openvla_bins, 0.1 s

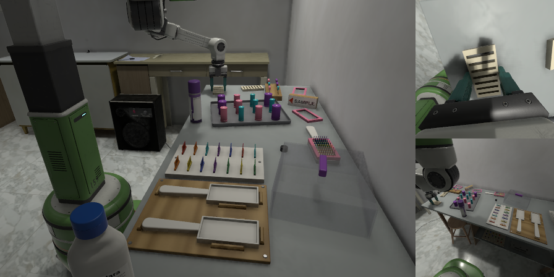R 58 -274 1545, 3 89 45, 100 -1 -6, 59. Base. Camera 1314, -3 -89 -45

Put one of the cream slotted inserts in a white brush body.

128 122 121 128 128 128 146 128 128 128
